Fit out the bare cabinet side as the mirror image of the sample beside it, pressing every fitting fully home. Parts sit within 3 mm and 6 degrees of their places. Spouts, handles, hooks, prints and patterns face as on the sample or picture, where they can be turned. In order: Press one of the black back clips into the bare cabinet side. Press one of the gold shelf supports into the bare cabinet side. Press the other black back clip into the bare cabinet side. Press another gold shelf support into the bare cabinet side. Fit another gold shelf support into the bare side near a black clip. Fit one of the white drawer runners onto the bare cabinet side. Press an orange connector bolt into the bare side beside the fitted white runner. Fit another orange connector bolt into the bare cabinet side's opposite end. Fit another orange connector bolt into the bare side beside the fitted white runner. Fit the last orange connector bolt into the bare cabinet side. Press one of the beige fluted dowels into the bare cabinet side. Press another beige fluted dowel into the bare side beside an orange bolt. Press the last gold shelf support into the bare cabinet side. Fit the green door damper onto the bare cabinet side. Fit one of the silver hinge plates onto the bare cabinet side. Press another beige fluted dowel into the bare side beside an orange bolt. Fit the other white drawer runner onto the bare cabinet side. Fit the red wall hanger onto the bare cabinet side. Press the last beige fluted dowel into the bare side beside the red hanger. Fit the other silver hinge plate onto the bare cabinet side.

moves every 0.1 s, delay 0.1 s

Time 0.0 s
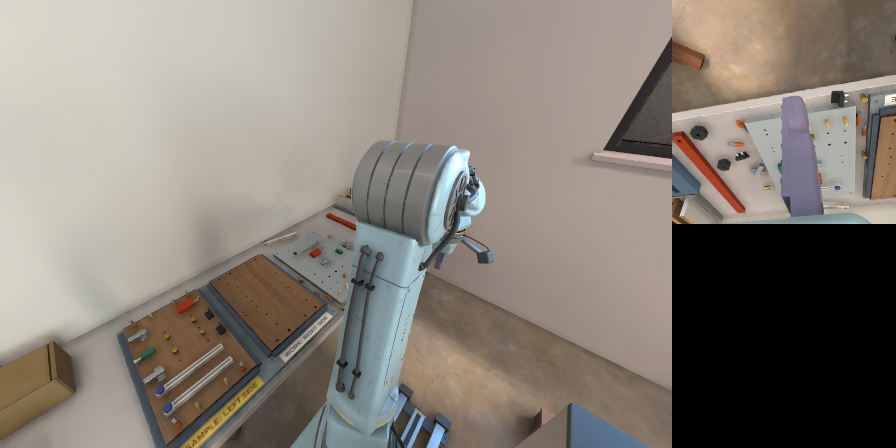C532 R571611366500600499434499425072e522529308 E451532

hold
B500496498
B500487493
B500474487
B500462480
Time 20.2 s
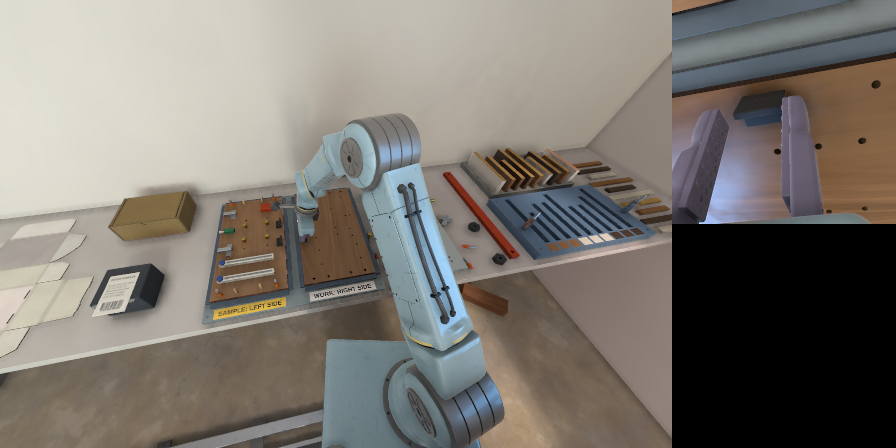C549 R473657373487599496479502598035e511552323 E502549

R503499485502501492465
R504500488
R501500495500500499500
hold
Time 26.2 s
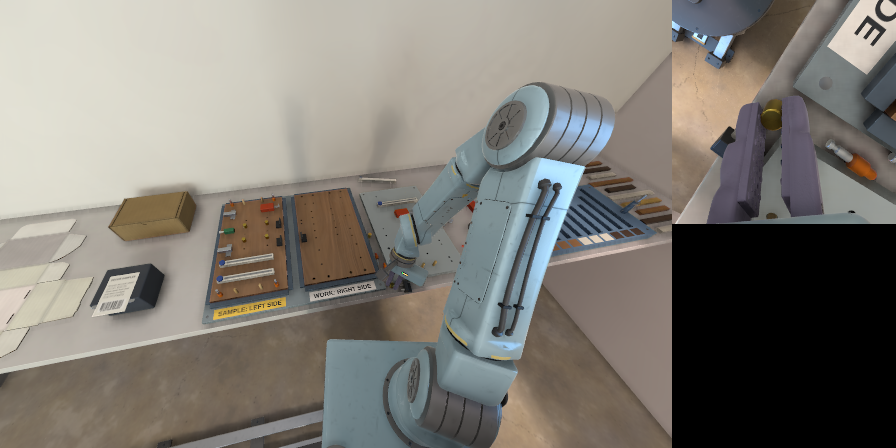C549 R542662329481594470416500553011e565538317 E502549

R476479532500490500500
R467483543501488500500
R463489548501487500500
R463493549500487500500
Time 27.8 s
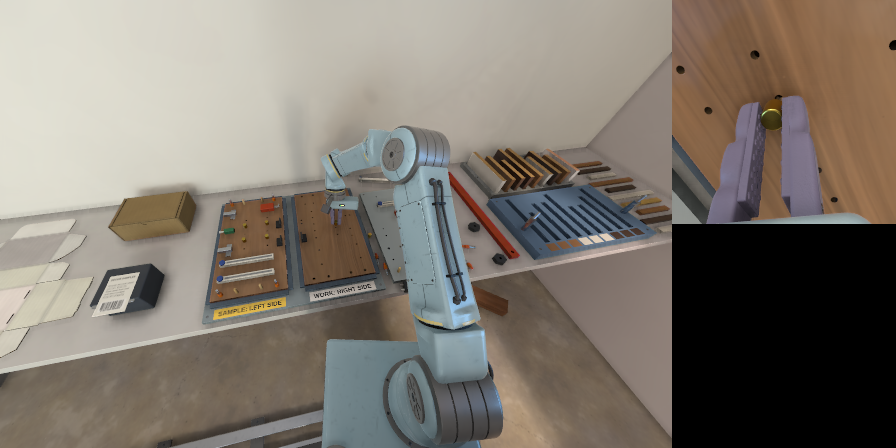C549 R501659383498594465400500507011e539564343 E502549

hold
hold
R501502500
R501504500501499500500
R500504500
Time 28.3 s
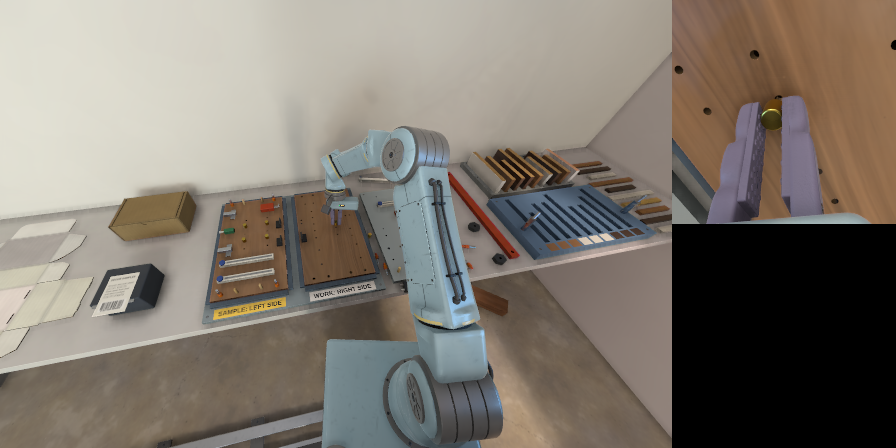C549 R502660382498594465400500506011e539564343 E502549

R500503500
R500503500
R500503500
R500504500
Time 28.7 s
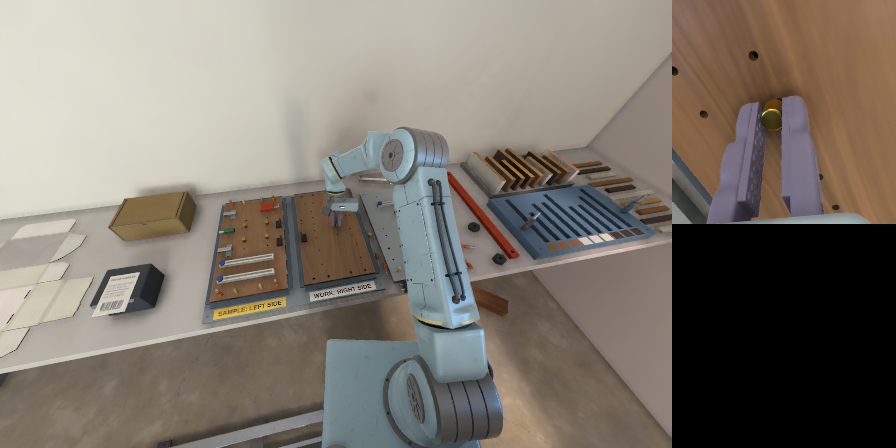C549 R502661382498594465400500506011e539565344 E502549

R500505500
R500507500
R501509500
hold
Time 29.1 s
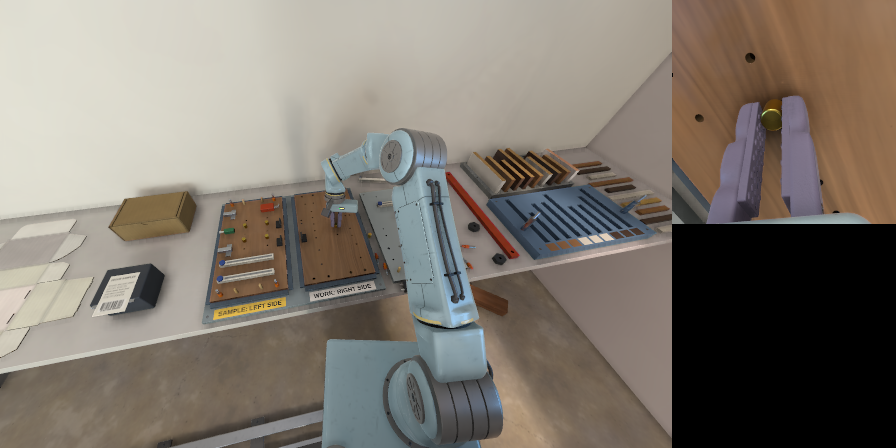C549 R501663383498594465400500506011e538566345 E502549

R501506499
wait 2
R501503500
R500500500500500500510
R500500500500500500506
hold
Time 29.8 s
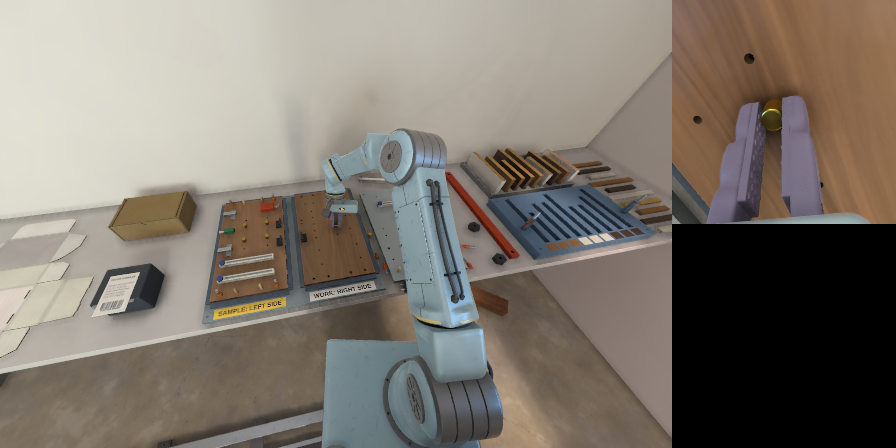C549 R501663382498594466400500506015e538566344 E502549

hold
R501499500502500500500
R500496500510500499500
R499493501518500499500
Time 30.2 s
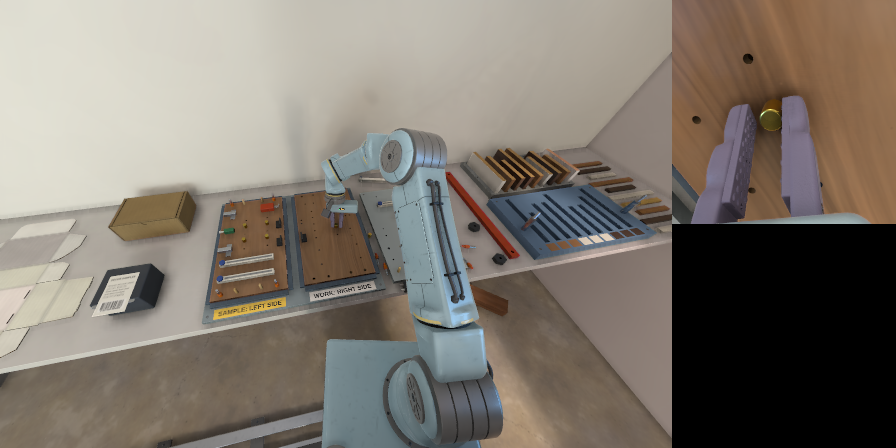C550 R501663382498595468400500506017e538563342 E502549

R499490500522500499500
R500491500521500498483
R505494500513500499500
R508499500
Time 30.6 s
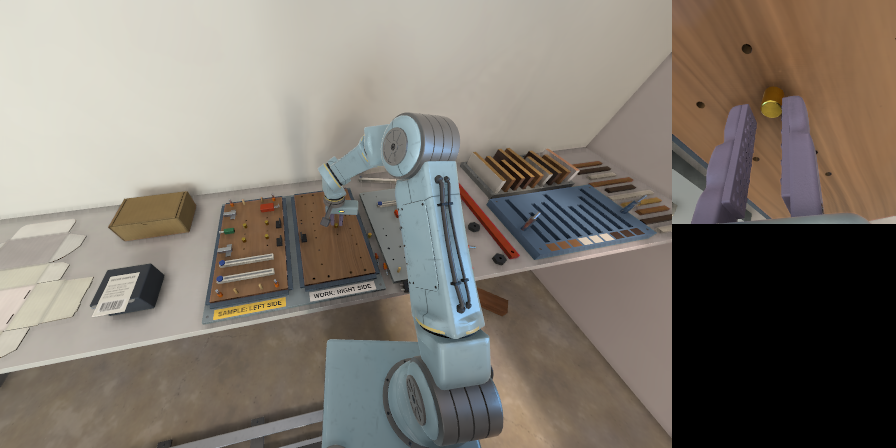C549 R501659383500600498400500506014e536552333 E502549

R508504501
R502506499500500499500
R500510499
R501515499499500499500
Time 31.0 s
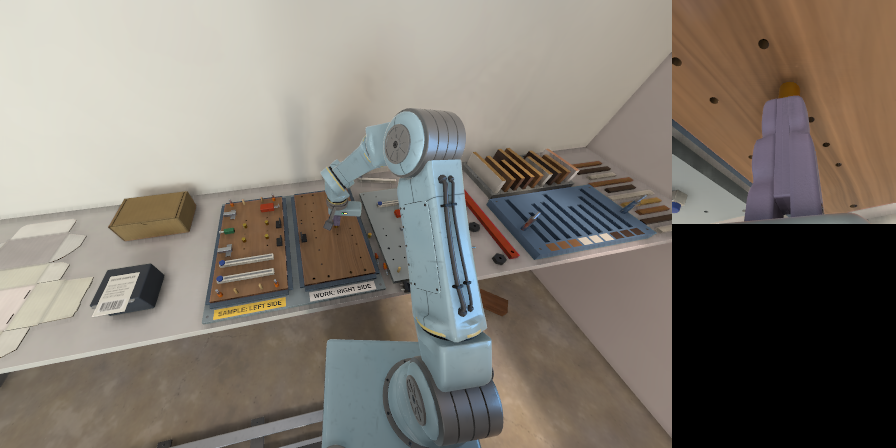C549 R504660383500600500400500506000e536552334 E502549

R502519499498500499500
R502521498
R502522498
hold
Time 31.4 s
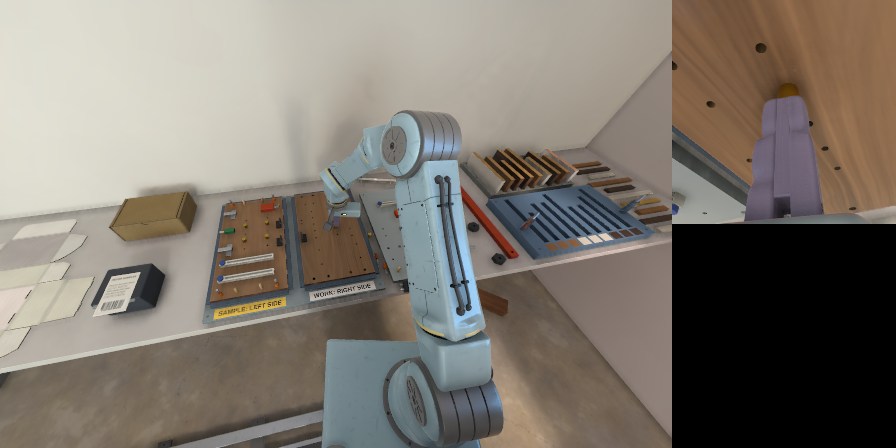C549 R503661383500600500400500506000e536553335 E502549

R502522498497500499500
hold
hold
R501512499499500499500
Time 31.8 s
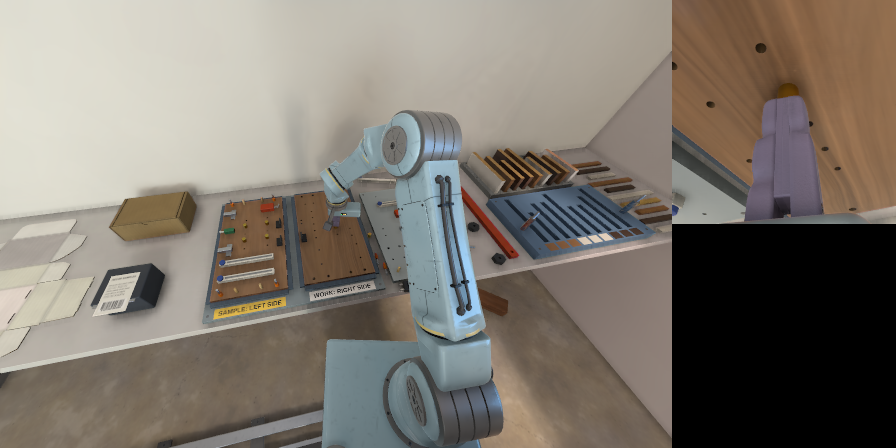C549 R503661383500600499400500506000e536553335 E502549

R501503500500500500507e503501501
R500495500e505497498
R500488500
R499490500
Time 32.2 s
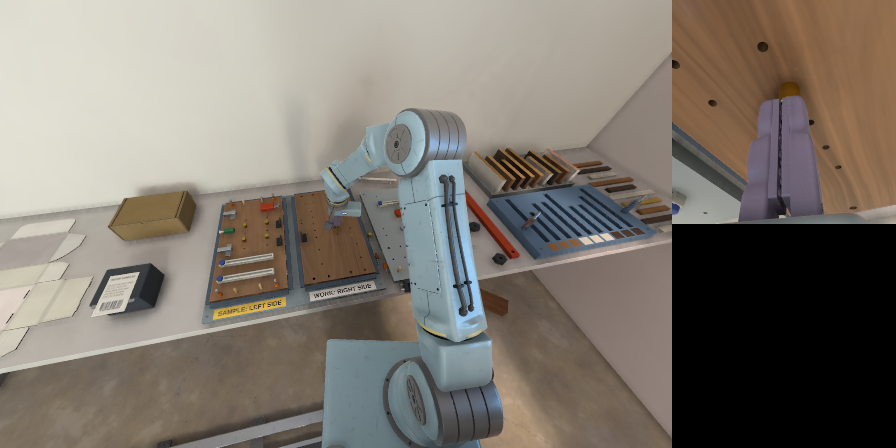C549 R504659383500600499400500506003e537551333 E502549

hold
hold
hold
B499502500
B498509500
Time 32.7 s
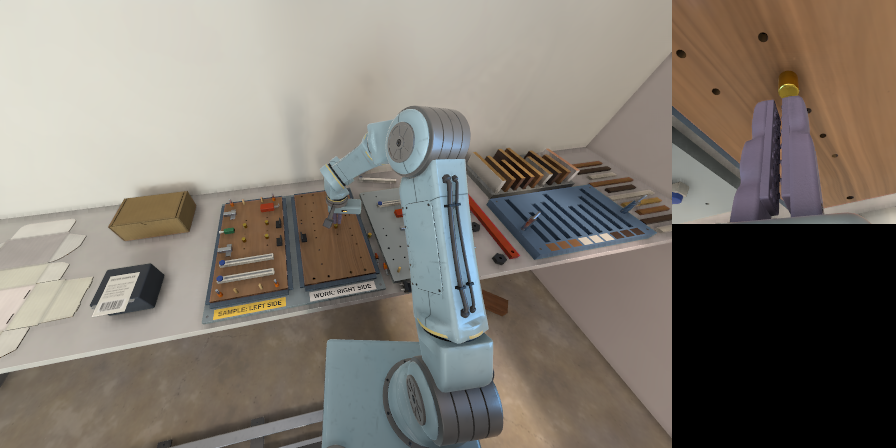C549 R504657383500600499400500506003e537551332 E502549

B495523500
B491538500
B489548500
B489550501
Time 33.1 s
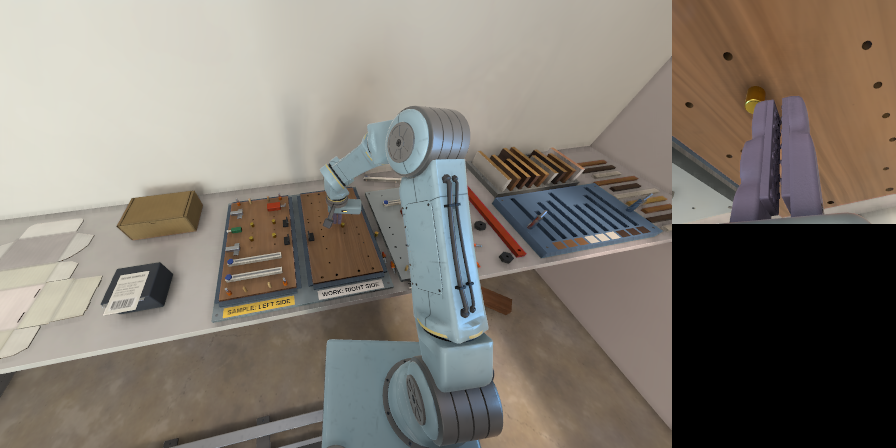C549 R504657383500600499400500506003e535551332 E501549

B490546501
B492536500
B495521500
hold
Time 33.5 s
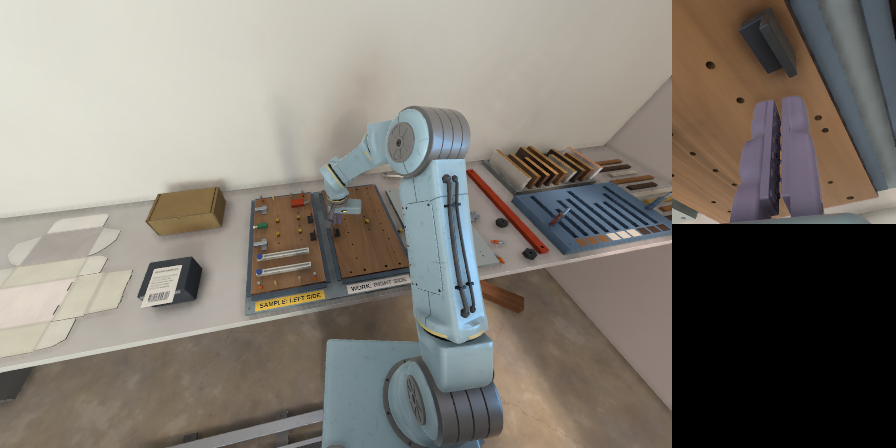C549 R504657383500600499400500506003e537551332 E502549

hold
hold
hold
hold
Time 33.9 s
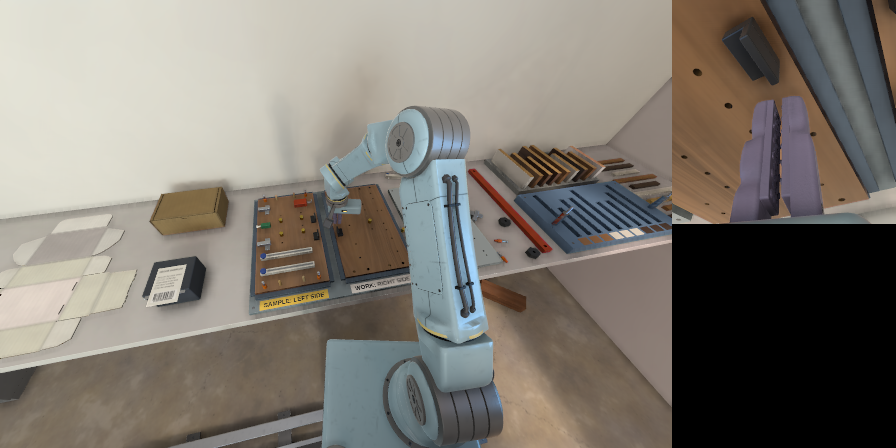C549 R504657383500600499400500506003e538551332 E502549

hold
R501498500500500500495
R504495498500501500504
R516492492500507500500
R529491485500515500500
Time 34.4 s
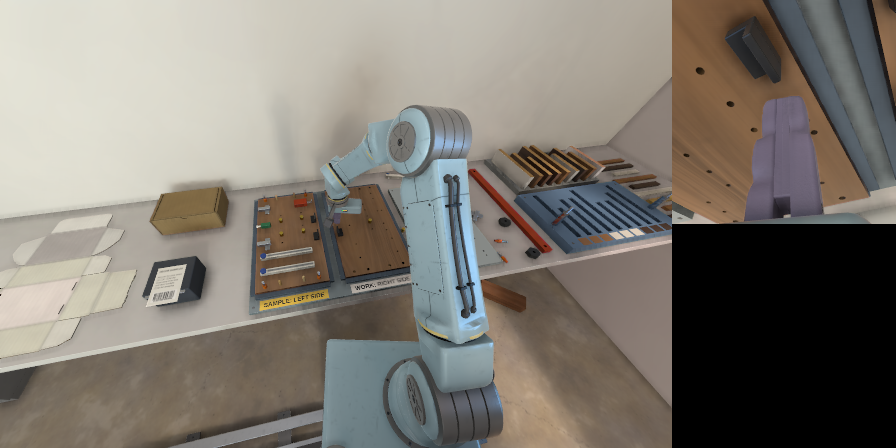C549 R505656382500600499400500508000e539548330 E502549

R543492478500520500500
R551494474500521500500
R554497472500522500500
R555499471500522500500
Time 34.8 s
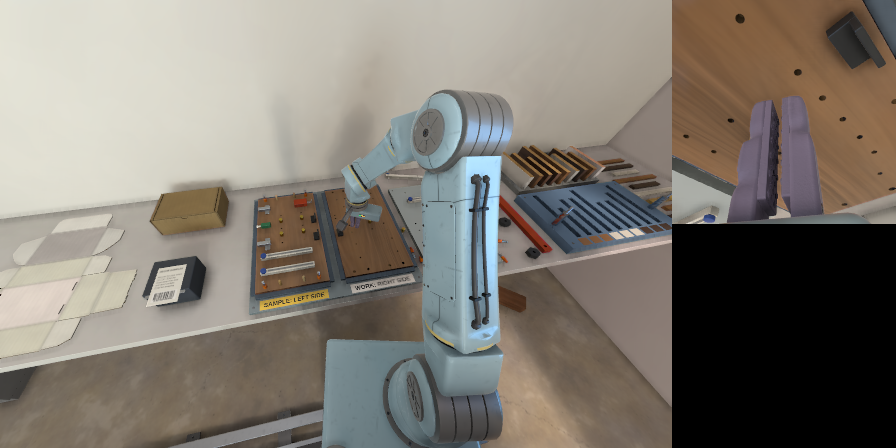C549 R524653372500600499407500537004e548539320 E502549

R554500472499522500500
R555501472499522500500
R555502472500522499500
R554502472500523499500
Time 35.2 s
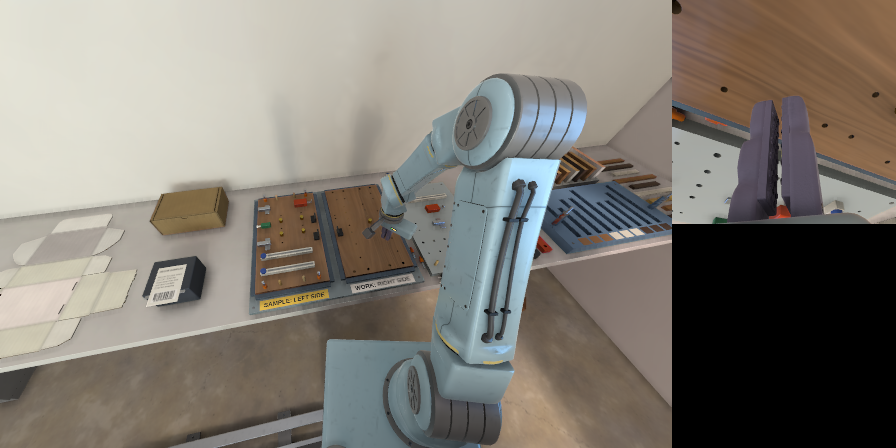C549 R548653360500600499424500565004e557534312 E502549

R555504472500523500500
R555505472500522500500
R554507472500522500500
R554509472499522499500e528501492
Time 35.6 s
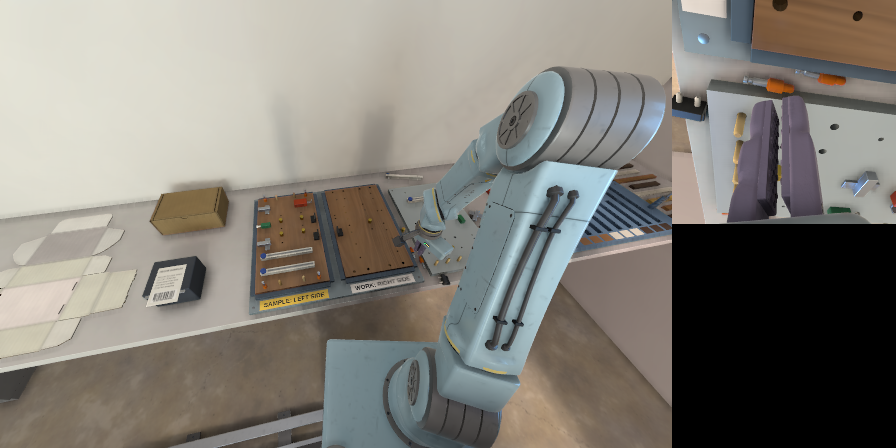C549 R572654348500600500451500587004e567532307 E502549

R549511475499520499500e528504496
R542512478500518500500e524506499
R529512485500512500500e518506502
R517510491500506500500
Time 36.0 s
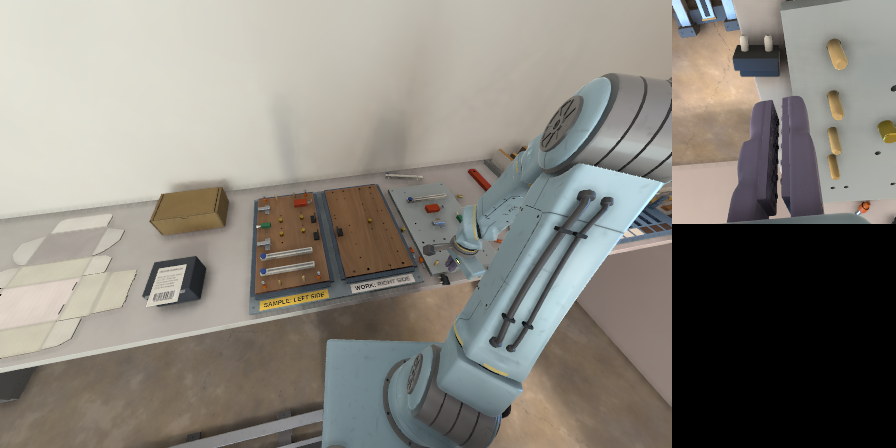C549 R592659337500600499478501598004e577534306 E502549

R507505497
hold
hold
hold
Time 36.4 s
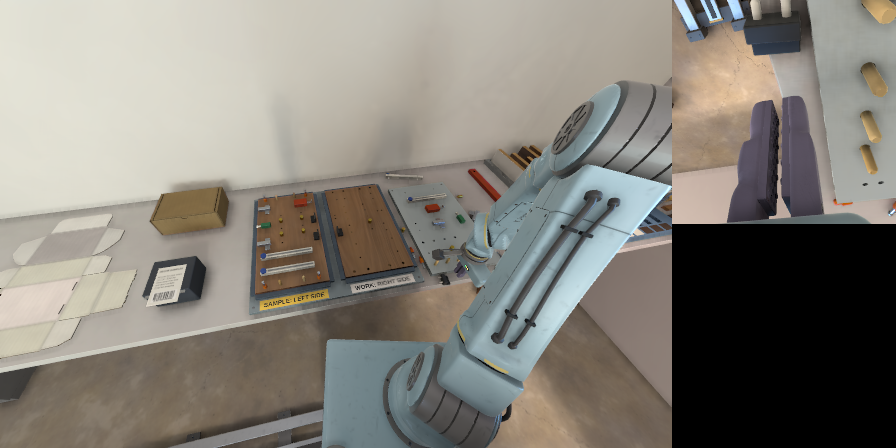C549 R595661336500600499481501598004e579535306 E502549

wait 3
R501501501
hold
R501500500
hold
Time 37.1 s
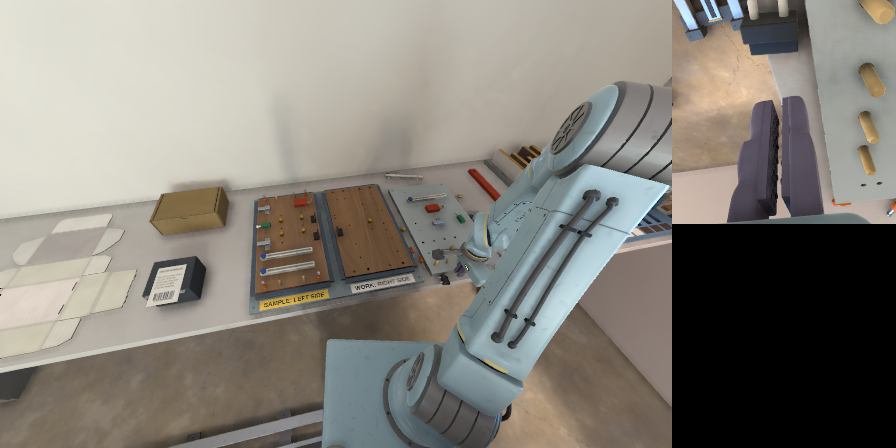C549 R595661336500600499481501598004e579535306 E502549

hold
R498509500500500500495
R497518499
R498520499
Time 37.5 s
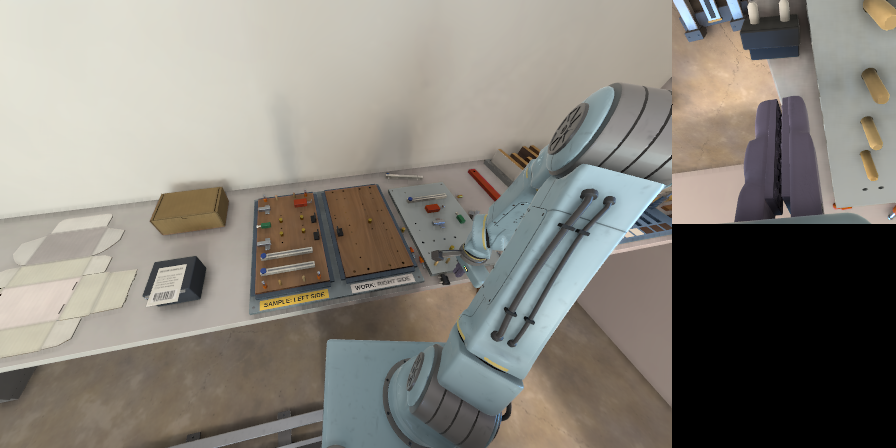C549 R594665336500600499480501598000e581537309 E502549

R499517499
R500512500
R500507500
R498503499
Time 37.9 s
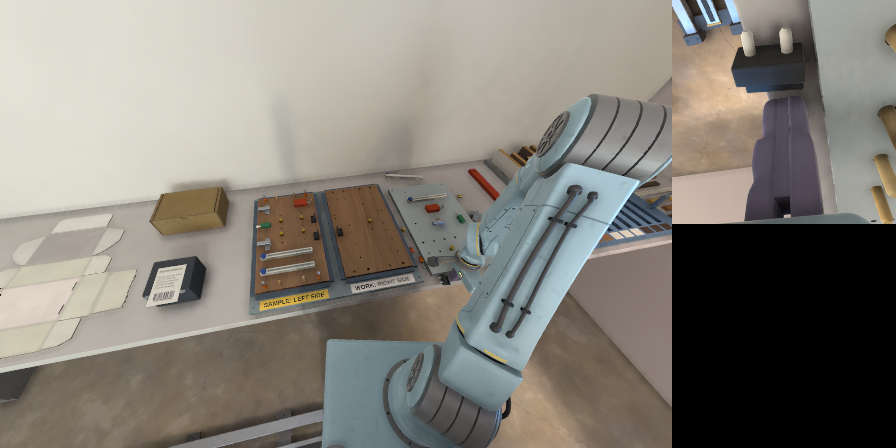C549 R594671336500600499481501598000e583541314 E502549

R495501499
R491500498
R488500498
R486500498
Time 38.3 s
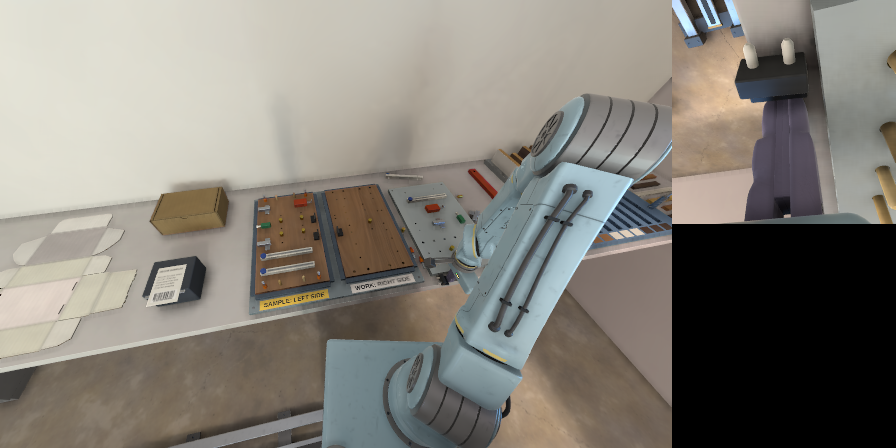C549 R591671335500600499481501598000e581541315 E502549

R485500497
R486500497
R488500498
R490500498
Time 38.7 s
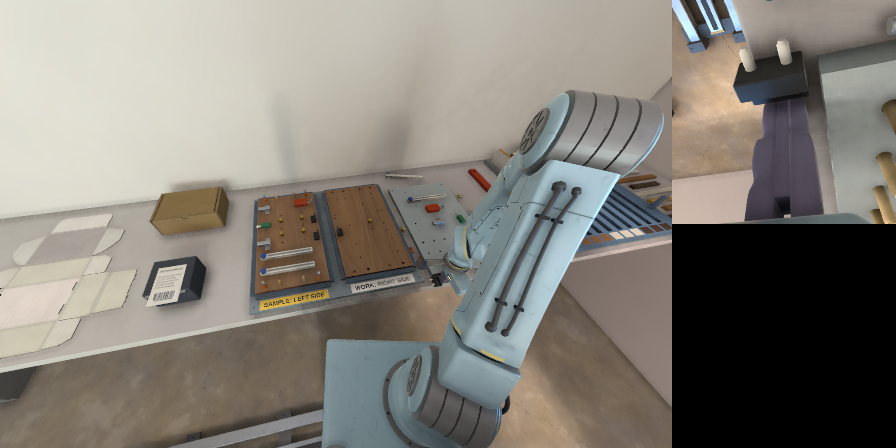C549 R585671334500600499481501598000e576540316 E502549

R493499499
R498497500
R501496500
R501497500
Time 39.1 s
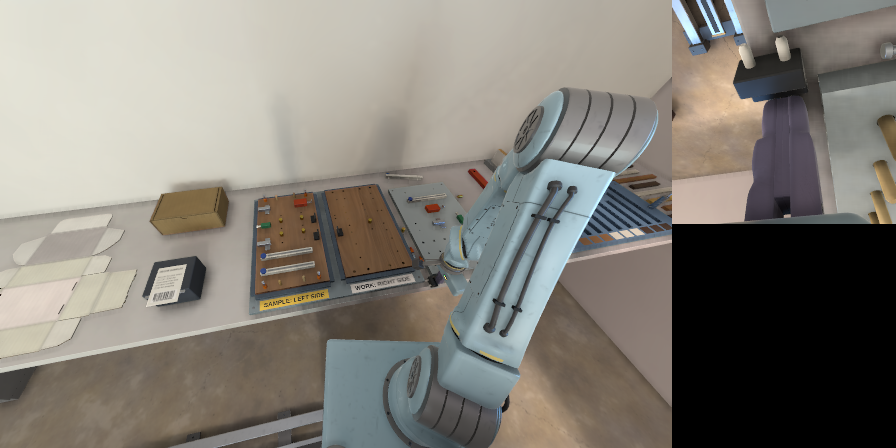C549 R583670334500600499481501598000e575539315 E502549

hold
hold
R500494500500501500540
R499486500500502500540
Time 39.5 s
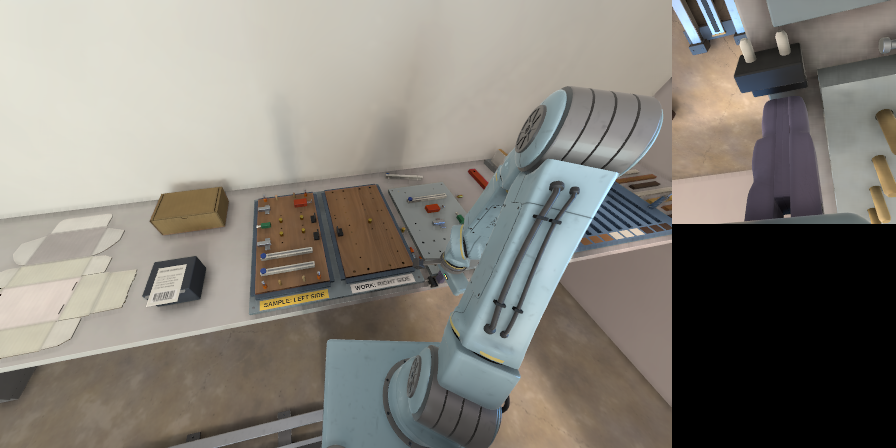C549 R583669333500600499481501598000e574538314 E502549

R495480502500504500540
R489480504500505500534
R481485508500507500500
R477491509500508500500
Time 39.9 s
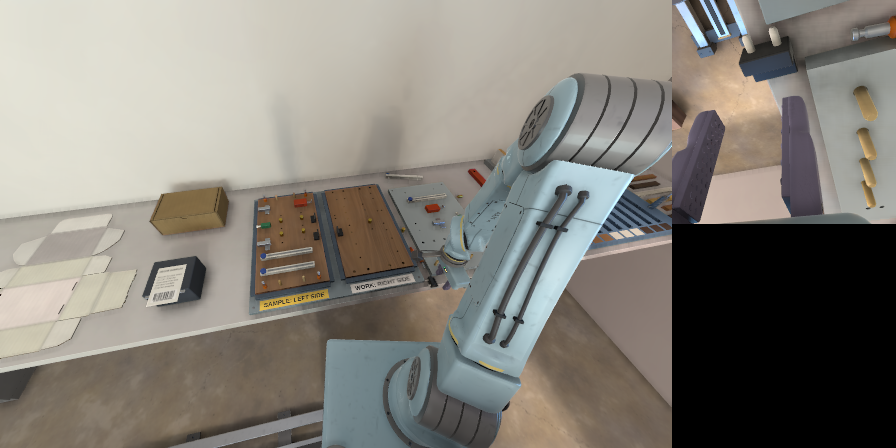C549 R579661335500600499489501599044e567533308 E502549

R482498508500506500500
R491501504
R497501502500501501500
hold
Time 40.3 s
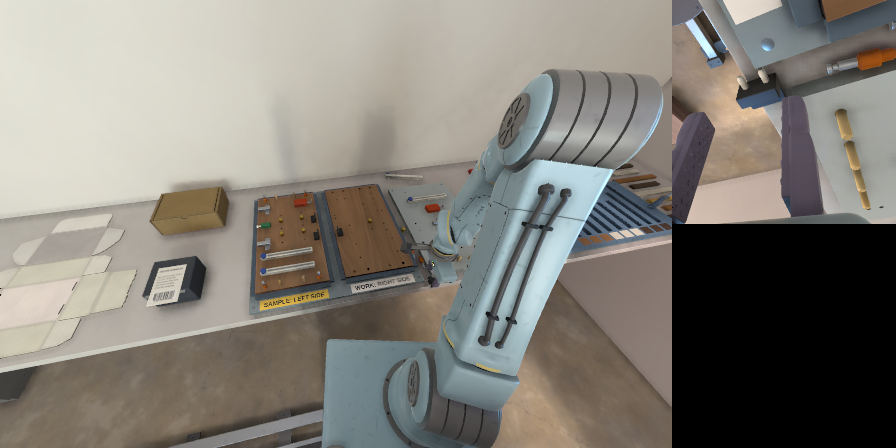C549 R574660338500600499495501600044e563533309 E502549

R500500500
hold
R500501499500499500492
R502503498500495500500
R503506497500490499500
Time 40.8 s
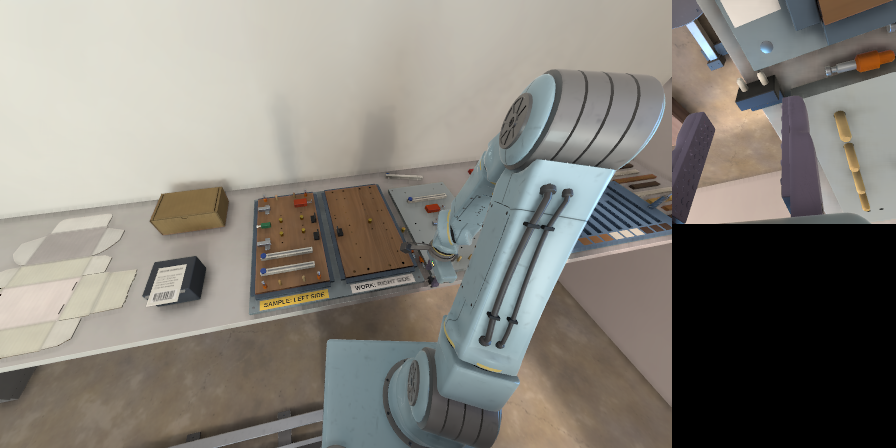C549 R574661337499600499492501600036e564533309 E502549

R503511497500490499500
R502515498500493500500
R501517499500496500500
R500516499
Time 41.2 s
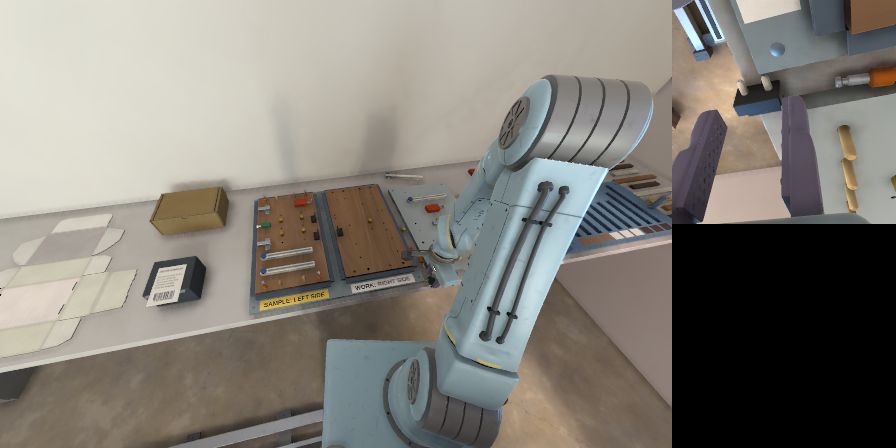C549 R575667336500600499480501598036e567537315 E502549

R500512498
R501508498
hold
R500501500
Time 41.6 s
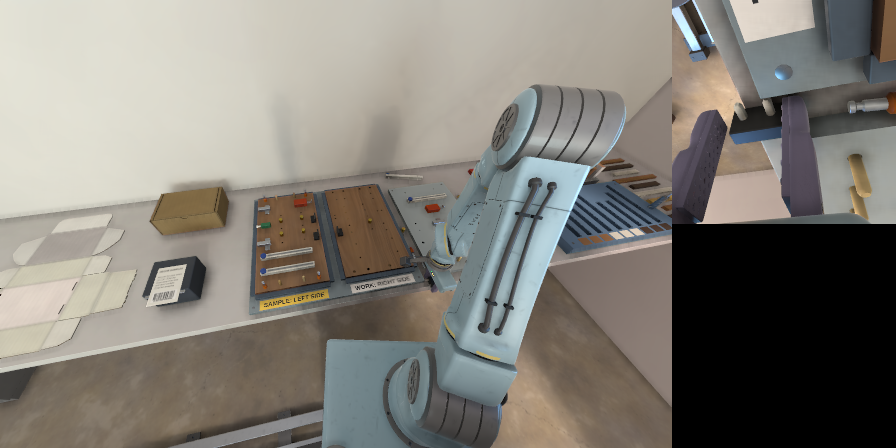C549 R575670336500600499480501598036e568539318 E502549

R500500500500500500464
hold
hold
hold
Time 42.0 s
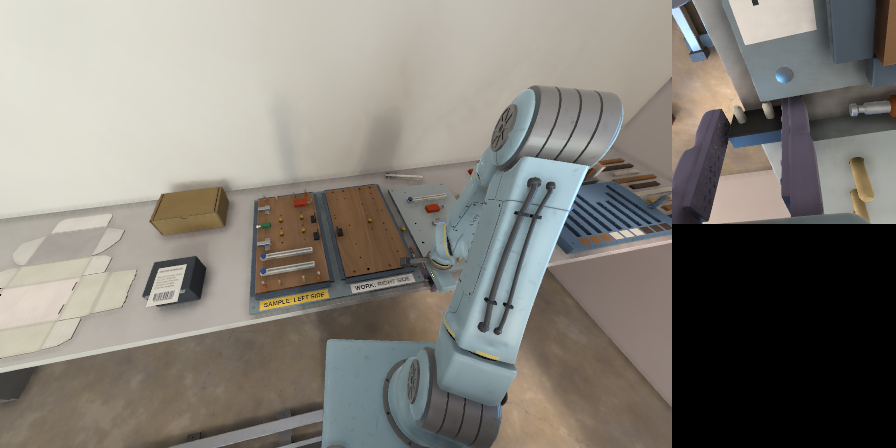C549 R575671336500600499480501598029e568539318 E502549

hold
hold
hold
hold
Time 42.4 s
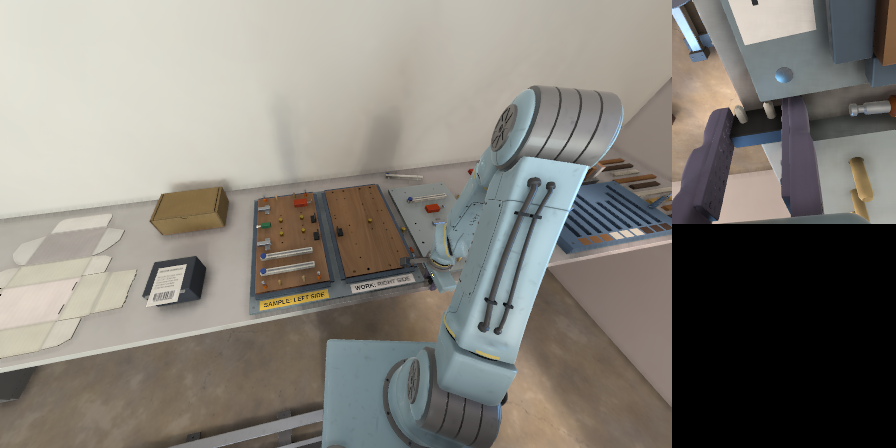C549 R575671336500600499480501598028e568539318 E502549

R500493500500498500500
R499486500500495500500
R494480501500487500500
R487477505500478500500
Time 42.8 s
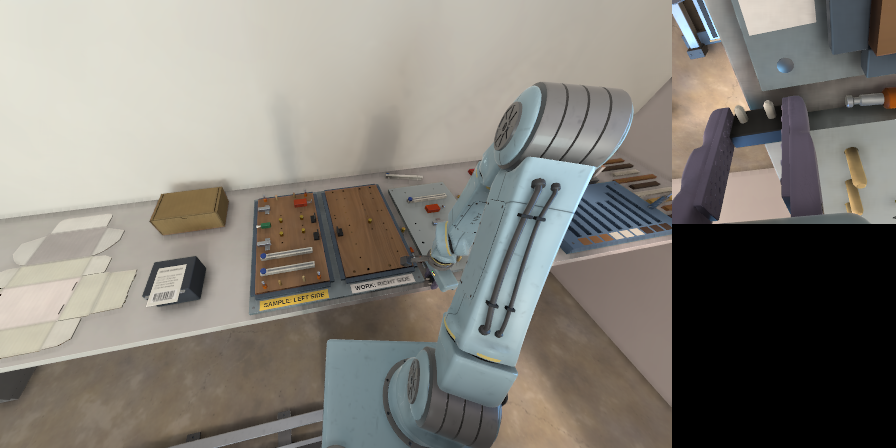C549 R574665336500600499471501596028e566536313 E502549

R478478508500470500500
R470482510500466500500
R465488512500464500500e490495493
R463492513500463500500
